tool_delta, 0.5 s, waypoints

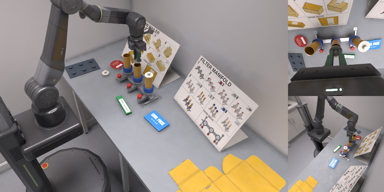R -35 856 1141, 0 100 0, 59 0 -81, 15. Base. Camera 1087, 0 71 70, 100 0 0

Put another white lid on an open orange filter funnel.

R499500515500500500497 B500500500
